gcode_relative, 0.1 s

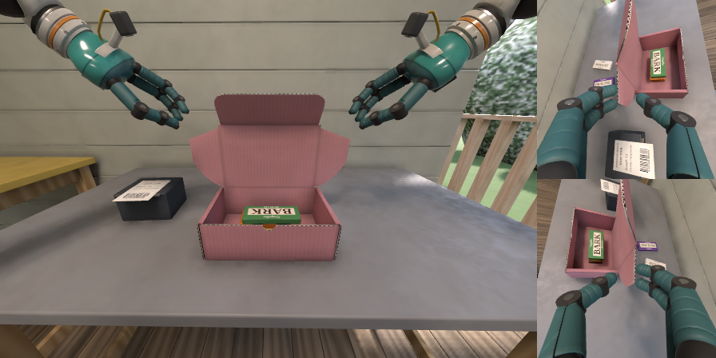R 567 -183 249, 30 66 -69, 93 -4 37, 25, tips 0 -22 145, 12 21 146, -12 20 147. L 566 182 250, 32 -66 -69, -92 -5 -38, 26, tips 0 22 146, 12 -21 146, -12 -21 147. Base. Head 0 22. Camera 201 0 266, 93 0 -37, 0 -100 0

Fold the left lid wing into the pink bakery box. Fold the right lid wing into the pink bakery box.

T1 G91 G1 X5.1 Y-13.5 Z-12.3 A-0.1 B3.5 C-1.5 S25.7
T2 G91 G1 X4.9 Y13.4 Z-12.3 A-0.1 B3.7 C1.2 S25.7
